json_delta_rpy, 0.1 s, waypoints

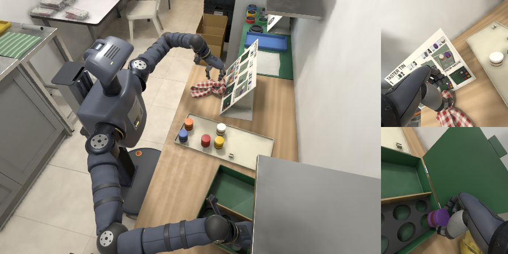R 626 -423 134, 6 -13 -99, 93 37 1, 28, tips 15 17 124, 15 75 125, 6 45 63, -10 42 56, -22 42 51. L 450 329 205, 0 0 -100, -100 0 0, 40, tips 15 -19 124, 21 -74 125, 4 -75 125, -12 -75 122, -28 -77 109. Base. Camera 470 -594 1002, -10 58 -81, 99 16 0

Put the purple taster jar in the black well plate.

{"right": {"position": {"x": 0.8, "y": -3.1, "z": -16.4}, "rotation": {"roll": -0.1, "pitch": 0.6, "yaw": 0.6}, "grip": 0.13, "thumb": {"thumb_x": 0.6, "thumb_y": 11.4, "thumb_z": -1.8}, "index": {"index_x": 1.2, "index_y": -10.9, "index_z": -1.8}, "middle": {"middle_x": 0.0, "middle_y": -1.3, "middle_z": 0.9}, "ring": {"ring_x": 0.5, "ring_y": -1.2, "ring_z": 1.0}, "little": {"little_x": 0.7, "little_y": -1.0, "little_z": 0.7}}, "left": {"position": {"x": 0.0, "y": 0.4, "z": -0.1}, "grip": 0.41, "thumb": {"thumb_x": -0.5, "thumb_y": -0.3, "thumb_z": -0.5}, "index": {"index_x": 0.0, "index_y": -0.2, "index_z": 0.0}, "middle": {"middle_x": 0.0, "middle_y": 0.7, "middle_z": -0.3}, "ring": {"ring_x": 0.0, "ring_y": 0.2, "ring_z": 0.0}, "little": {"little_x": 0.1, "little_y": -0.2, "little_z": 0.0}}}
